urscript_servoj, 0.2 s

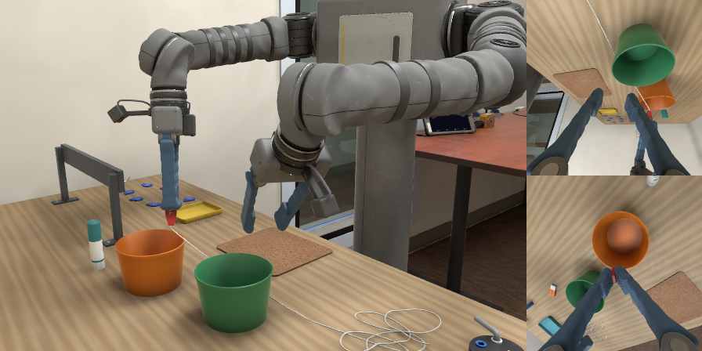R joints 83 31 -85 83 -128 94 -107, 643 -127 154, 18 13 -97, -74 -64 -22, 5. L joints 78 18 -77 47 -103 109 -133, 625 63 157, -29 -52 -80, 82 -57 7, 38. Camera 1204 485 423, -78 -57 -26, -59 81 -2
servoj([1.4449, 0.5387, -1.4814, 1.4499, -2.2329, 1.6325, -1.8620]) # right
rq_move(246) # right
servoj([1.3649, 0.3130, -1.3464, 0.8282, -1.7932, 1.9076, -2.3251]) # left
rq_move(176) # left

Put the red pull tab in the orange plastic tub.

servoj([1.5039, 0.4329, -1.5492, 1.1793, -2.1867, 1.7519, -1.9776]) # right
rq_move(255) # right
servoj([1.3717, 0.3104, -1.3525, 0.8128, -1.7936, 1.9170, -2.3402]) # left
